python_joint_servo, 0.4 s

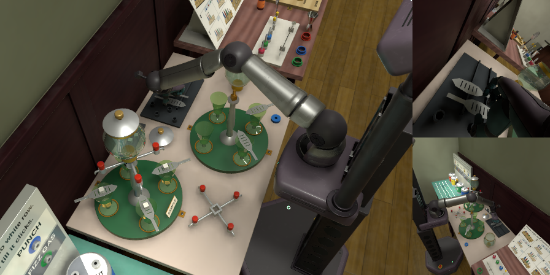R joints 14 78 25 52 111 -68 -59, 691 -143 50, 0 0 -100, -2 -100 -1, 25, tips 17 19 106, 16 75 108, 6 44 74, -10 40 66, -22 40 59. Torso joints 711. Base. Camera 70 818 1335, 25 -53 -81, -89 -45 2
arm.servo_j([0.236, 1.361, 0.428, 0.907, 1.940, -1.194, -1.035])
arm.gripper.move(0.025)
arm.move_thumb(0.017, 0.019, 0.106)
arm.move_index(0.016, 0.075, 0.108)
arm.move_middle(0.006, 0.044, 0.074)
arm.move_ring(-0.010, 0.040, 0.066)
arm.move_little(-0.022, 0.040, 0.059)
torso.move(0.711)
base.move(0.000, 0.000, 0.000)

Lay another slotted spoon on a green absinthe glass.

arm.servo_j([0.226, 1.420, 0.421, 0.869, 1.930, -1.180, -1.015])
arm.gripper.move(0.026)
arm.move_thumb(0.016, 0.019, 0.107)
arm.move_index(0.016, 0.074, 0.108)
arm.move_little(-0.021, 0.040, 0.058)
